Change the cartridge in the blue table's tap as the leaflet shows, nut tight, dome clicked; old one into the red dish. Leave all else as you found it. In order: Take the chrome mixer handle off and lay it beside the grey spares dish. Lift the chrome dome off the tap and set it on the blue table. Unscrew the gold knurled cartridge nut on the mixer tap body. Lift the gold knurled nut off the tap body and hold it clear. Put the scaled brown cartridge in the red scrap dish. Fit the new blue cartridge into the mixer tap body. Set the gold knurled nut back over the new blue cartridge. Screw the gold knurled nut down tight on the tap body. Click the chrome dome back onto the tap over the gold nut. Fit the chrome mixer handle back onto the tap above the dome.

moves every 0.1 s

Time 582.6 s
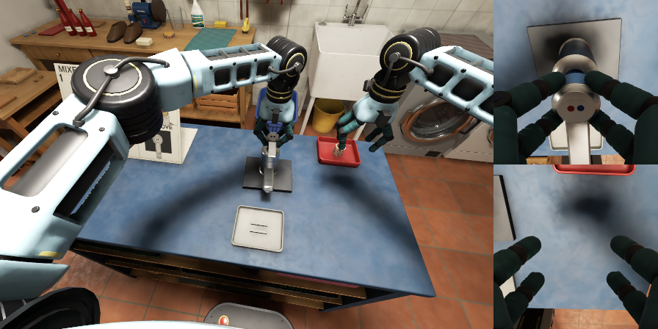C551 R570593343500600500599500489058t518463631i519537631m481537631r481462631e604545274 L517601354499600500598501480015t520515628i519484629m481483630r481518630e456541308 E509551

hold
hold
L497499499
R497499499 L496499499
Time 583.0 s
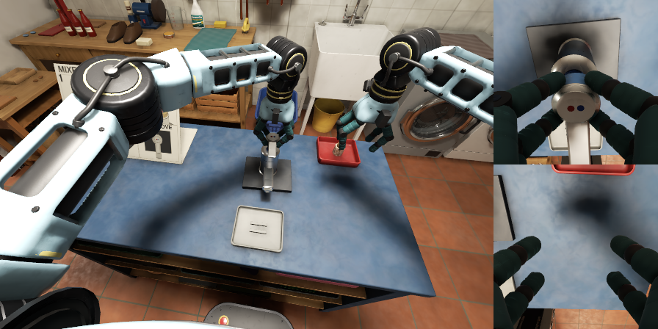C551 R570593343500600500599500489058t518463631i519537631m481537631r481462631e604545274 L517601354499600500598501480015t520515628i519484629m481483630r481518630e456541309 E509551

R497499499
hold
hold
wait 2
L499501499
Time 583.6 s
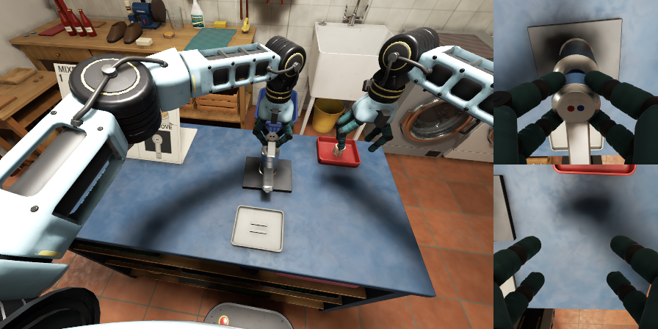C551 R570593343500600500599500489058t518463631i519537631m481537631r481462631e603545274 L517601354499600500598501480015t520515628i519484629m481483630r481518630e455541309 E509551

L499503499
L499504499
L499505499
L499506499
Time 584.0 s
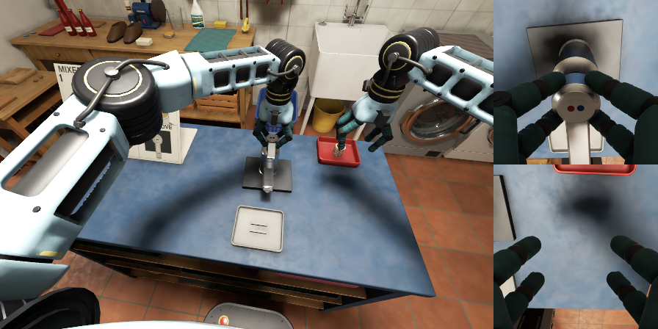C551 R570593343500600500599500489058t518463631i519537631m481537631r481462631e603545274 L517603354499600500598501480015t520515628i519484629m481483630r481518630e456541309 E509551

L499506498
L499506498
L499507499500499500500
L499506499
